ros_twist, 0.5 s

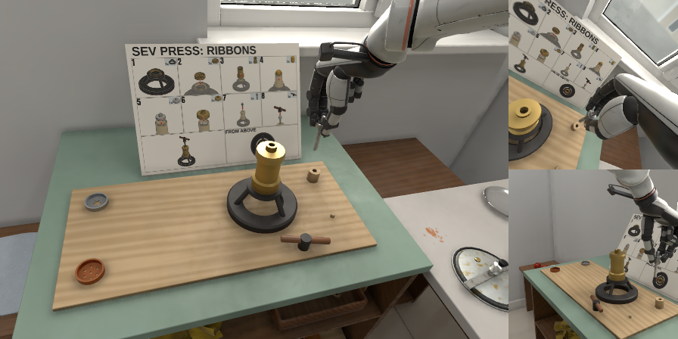R 789 -276 187, -1 -1 -100, 97 -26 -1, 16, tips 21 47 176, 34 85 178, 9 84 178, -14 61 79, -31 59 72. Camera 343 163 559, 64 -40 -65, -46 -88 10

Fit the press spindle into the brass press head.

twist: {linear: {x: -0.010, y: 0.056, z: 0.078}, angular: {x: 0.00, y: 0.00, z: 0.70}}
gripper: {position: 0.001}
thumb: {thumb_x: 0.000, thumb_y: 0.000, thumb_z: 0.000}
index: {index_x: 0.000, index_y: 0.000, index_z: 0.000}
middle: {middle_x: 0.000, middle_y: 0.000, middle_z: 0.000}
ring: {ring_x: 0.000, ring_y: 0.000, ring_z: 0.000}
little: {little_x: 0.000, little_y: 0.000, little_z: 0.000}
